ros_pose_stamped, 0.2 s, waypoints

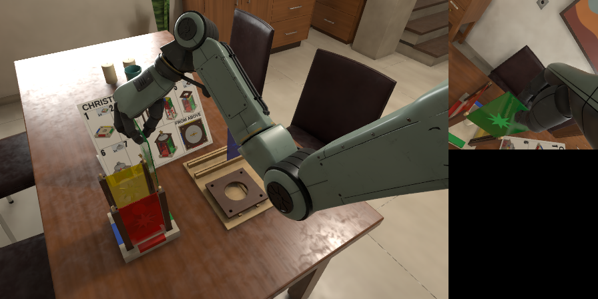R 259 555 365, 8 23 -97, -79 61 8, 0, tips 19 47 148, 31 64 150, 8 65 150, -13 51 67. Base. Camera -152 191 809, 68 26 -69, 37 -93 1
pose: {position: {x: 0.2594, y: 0.5546, z: 0.3650}, orientation: {x: -0.435, y: 0.892, z: 0.085, w: 0.084}}
gripper: {position: 0.0000}
thumb: {thumb_x: 0.0191, thumb_y: 0.0473, thumb_z: 0.1483}
index: {index_x: 0.0305, index_y: 0.0641, index_z: 0.1503}
middle: {middle_x: 0.0081, middle_y: 0.0648, middle_z: 0.1495}
ring: {ring_x: -0.0134, ring_y: 0.0513, ring_z: 0.0672}
base: {forward: 0.0000, left: 0.0000, turn_left: 0.000}

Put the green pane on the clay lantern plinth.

pose: {position: {x: 0.2594, y: 0.5548, z: 0.3638}, orientation: {x: -0.435, y: 0.892, z: 0.086, w: 0.085}}
gripper: {position: 0.0004}
thumb: {thumb_x: 0.0204, thumb_y: 0.0604, thumb_z: 0.1440}
index: {index_x: 0.0289, index_y: 0.0567, index_z: 0.1476}
middle: {middle_x: 0.0079, middle_y: 0.0592, middle_z: 0.1470}
ring: {ring_x: -0.0133, ring_y: 0.0505, ring_z: 0.0677}
base: {forward: 0.0002, left: 0.0000, turn_left: 0.000}
